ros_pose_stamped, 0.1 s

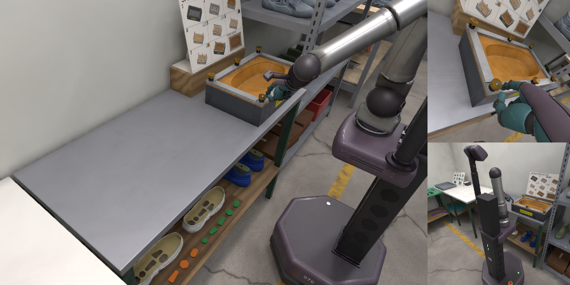R 371 195 950, 0 0 -100, 70 -71 0, 0, tips 33 78 95, 26 119 117, 5 40 64, -10 38 58, -22 38 54. Base. Camera 57 1066 1509, 42 -64 -64, -81 -59 7
pose: {position: {x: 0.3713, y: 0.1951, z: 0.9501}, orientation: {x: 0.925, y: 0.380, z: 0.001, w: 0.002}}
gripper: {position: 0.0000}
thumb: {thumb_x: 0.0330, thumb_y: 0.0781, thumb_z: 0.0948}
index: {index_x: 0.0255, index_y: 0.1187, index_z: 0.1171}
middle: {middle_x: 0.0054, middle_y: 0.0401, middle_z: 0.0642}
ring: {ring_x: -0.0096, ring_y: 0.0378, ring_z: 0.0584}
little: {little_x: -0.0222, little_y: 0.0378, little_z: 0.0544}
base: {forward: 0.0000, left: 0.0000, turn_left: 0.000}

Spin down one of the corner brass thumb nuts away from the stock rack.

pose: {position: {x: 0.3738, y: 0.2128, z: 0.9499}, orientation: {x: 0.924, y: 0.383, z: 0.000, w: 0.001}}
thumb: {thumb_x: 0.0331, thumb_y: 0.0782, thumb_z: 0.0948}
index: {index_x: 0.0271, index_y: 0.1107, index_z: 0.1212}
middle: {middle_x: 0.0054, middle_y: 0.0397, middle_z: 0.0644}
ring: {ring_x: -0.0097, ring_y: 0.0378, ring_z: 0.0591}
little: {little_x: -0.0220, little_y: 0.0378, little_z: 0.0543}
base: {forward: -0.0002, left: 0.0000, turn_left: 0.000}
